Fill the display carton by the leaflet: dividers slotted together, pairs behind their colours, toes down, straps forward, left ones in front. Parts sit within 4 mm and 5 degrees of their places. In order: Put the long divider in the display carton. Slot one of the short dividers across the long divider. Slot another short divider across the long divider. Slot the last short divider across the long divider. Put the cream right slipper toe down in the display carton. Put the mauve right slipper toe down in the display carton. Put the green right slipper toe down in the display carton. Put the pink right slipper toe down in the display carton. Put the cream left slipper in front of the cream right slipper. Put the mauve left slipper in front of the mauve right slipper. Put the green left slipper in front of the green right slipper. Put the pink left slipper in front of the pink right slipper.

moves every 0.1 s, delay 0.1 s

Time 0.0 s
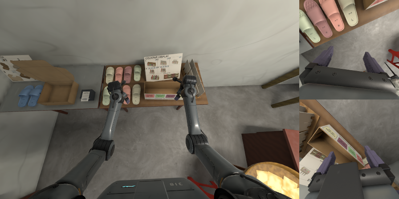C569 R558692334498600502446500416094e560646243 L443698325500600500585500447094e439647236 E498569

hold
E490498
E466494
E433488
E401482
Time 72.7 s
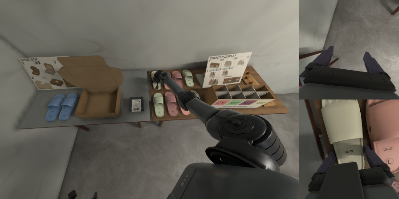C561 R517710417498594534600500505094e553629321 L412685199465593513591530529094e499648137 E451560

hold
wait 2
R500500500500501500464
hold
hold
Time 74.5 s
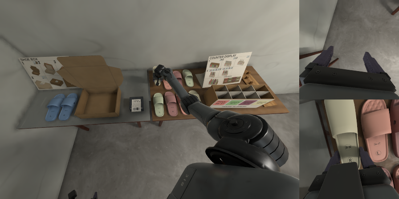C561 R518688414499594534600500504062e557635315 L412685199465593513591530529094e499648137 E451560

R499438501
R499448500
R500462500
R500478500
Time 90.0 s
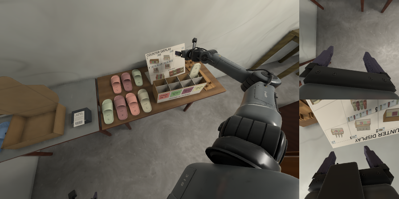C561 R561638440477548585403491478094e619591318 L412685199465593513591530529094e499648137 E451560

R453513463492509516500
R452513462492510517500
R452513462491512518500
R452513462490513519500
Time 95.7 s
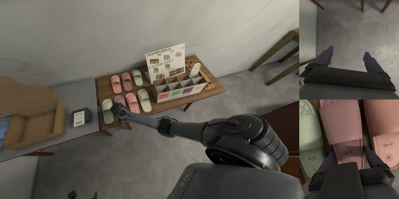C561 R437710337490595530595500532086e523643285 L412685199465593513591530529094e499648137 E451560

hold
hold
hold
R500495499
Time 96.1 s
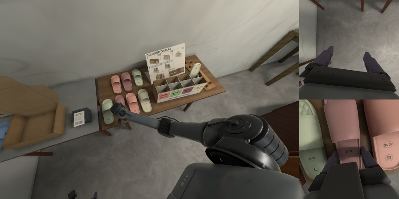C561 R437710337490595530595500531066e523643285 L412685199465593513591530529094e499648137 E451560

R501485496
R502475495
R502468495
R501462496
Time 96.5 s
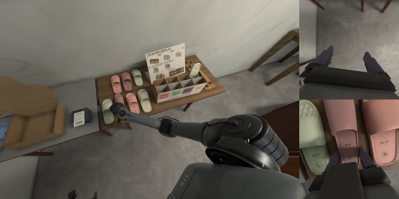C561 R437702335490595529595500531061e526644286 L412685199465593513591530529094e499648137 E451560

R500457497
R500461498
R500471500
R500483500
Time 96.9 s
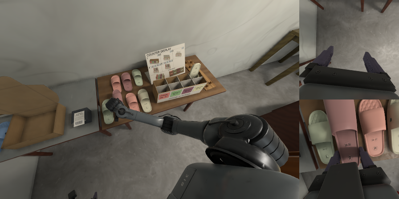C561 R438685334490595529595500532061e528643289 L412685199465593513591530529094e499648137 E451560

R500493500
hold
hold
B495500500
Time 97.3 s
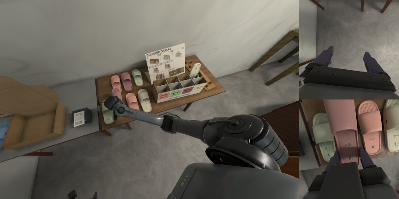C561 R438682333490595529595500531061e528643290 L412685199465593513591530529094e499648137 E451560

B484501500
B469502500
B456503500
B449504500
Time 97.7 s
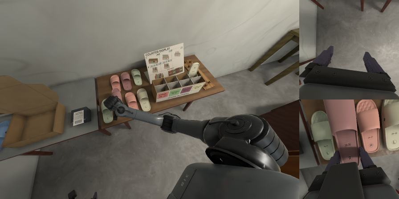C561 R437682334490595529595500531061e530643288 L412685200465593513591530529094e501648134 E451560

B448504500
B454503500
B466502500
B481501500
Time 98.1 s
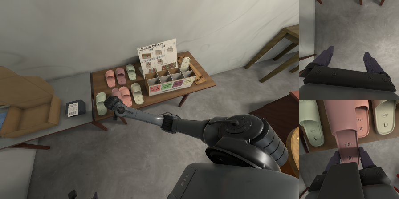C561 R438683333490595529595500532061e528642289 L412685199465593513591530529094e500648136 E451560

hold
hold
hold
hold
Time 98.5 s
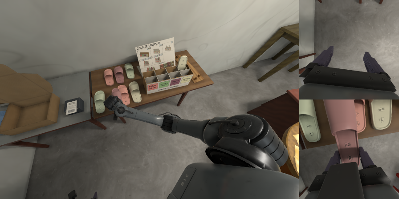C561 R438682334490595530595500531061e528643290 L412685200465593513591530529094e499648137 E451560

hold
hold
hold
R509492509503494499500
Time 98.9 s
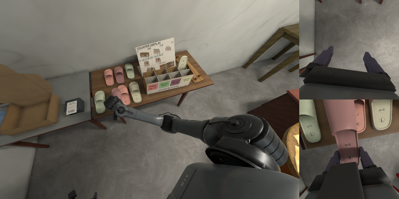C561 R438682334490595529595500531061e528643290 L412685199465593513591530529094e499648137 E451560

R520484519505487497500
R531478528507481494500
R537473534510476492500
R538471536511474491500
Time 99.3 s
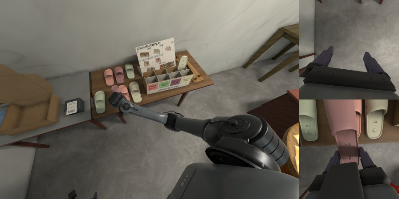C561 R448675343489593535585491552061e539644295 L412685199465593513591530529094e499648137 E451560

R538472535511473490500
R536473533512473489500
R535474532512474489500
R534474532512475488500
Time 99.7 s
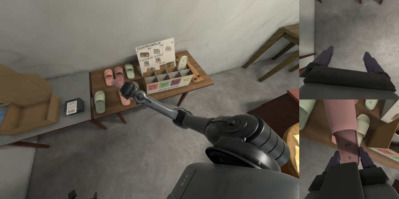C561 R464662358486588546554468578061e551646298 L412685199465593513591530529094e499648137 E451560

R534475531512475487500
R533476530513475486500
R532476530513476486500
R532476530513477485500
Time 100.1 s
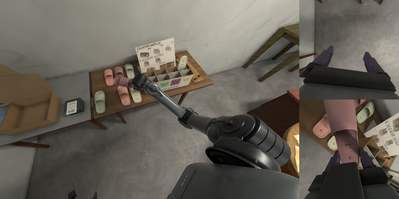C561 R479652371483581555513446583061e558646298 L412685199465593513591530529094e499648137 E451560

R532475530513477484500
R532476529513477484500
R532476529513478483500
R531477529514479482500
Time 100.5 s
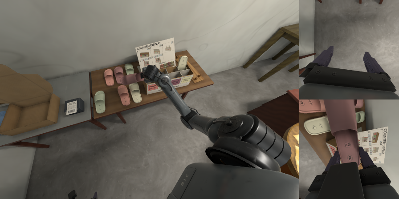C561 R493641384481574564470433568061e560647298 L412685199465593513591530529094e499648137 E451560

R532476530514479482500
R533476530514480482500
R533477530514481481500
R533477530514481480500
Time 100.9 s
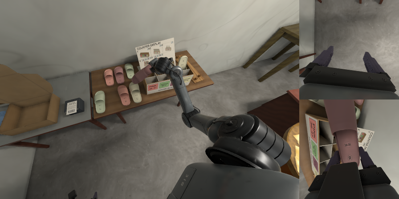C561 R507631398479565573434435538061e563644302 L412685199465593513591530529094e499648137 E451560

R534478531514482480500
R535479532514483480500e533483520
R537480532514483478500
R538482533514484478500
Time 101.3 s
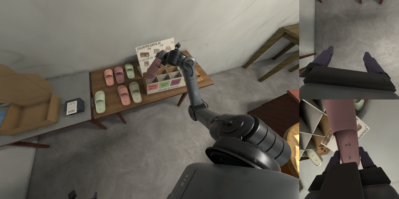C561 R523621411477556580410456505061e578637311 L412685199465593513591530529094e499648137 E451560

R540485535514485478500e556469511
R542489537514486479500e549470506
R541492536512488482500e540473503
R533495529508493489500e523480503
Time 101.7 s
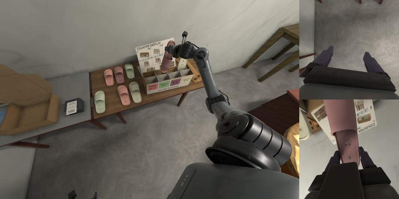C561 R540615427475546585403490477061e599623315 L412685199465593513591530529094e499648137 E451560

R524498520e510489503
R512500510e503496502
R504501503500501500500e500499501
hold
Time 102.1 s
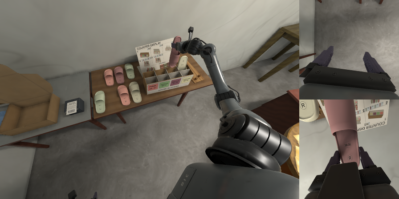C561 R549614435475544586404497473061e602620316 L412685199465593513591530529094e499648137 E451560

hold
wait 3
R499500500
hold
hold
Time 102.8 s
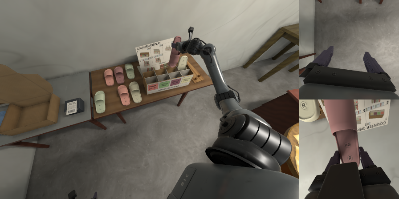C561 R549615435475544586404498474061e602620316 L412685199465593513591530529094e499648137 E451560

hold
R500512500499499498500
R500525500498499497500
R500534500498499498500
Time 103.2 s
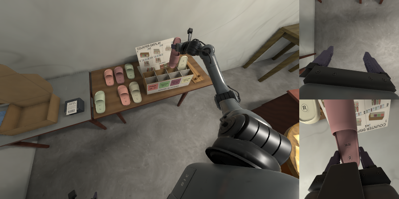C561 R549620435476546585404499473061e602621315 L412685199465593513591530529094e499648137 E451560

R500539500499500499500e501511489
R500541499e500512488
R500539499e500511489
R500537500e499509491
